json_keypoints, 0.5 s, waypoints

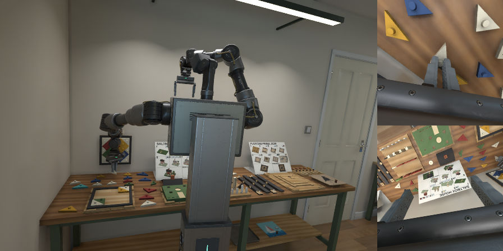R 382 65 1452, 0 0 -100, 0 100 0, 110. L 543 525 863, 0 0 -100, -67 74 0, 10. Base. Camera -903 260 1434, 97 -18 -14, -17 -98 8
{"right": {"points": [381.9, 65.3, 1571.9, 381.8, 0.2, 1451.9, 381.7, 130.2, 1451.9]}, "left": {"points": [542.8, 524.7, 982.6, 533.2, 536.3, 862.6, 553.5, 513.9, 862.6]}, "base": [0.0, 0.0, 0.000]}

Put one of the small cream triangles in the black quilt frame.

{"right": {"points": [380.8, 65.0, 1572.3, 380.8, 0.0, 1452.3, 380.8, 130.0, 1452.2]}, "left": {"points": [465.1, 514.4, 1002.4, 467.0, 523.9, 882.4, 464.0, 503.9, 882.5]}, "base": [0.0, 0.0, -0.001]}
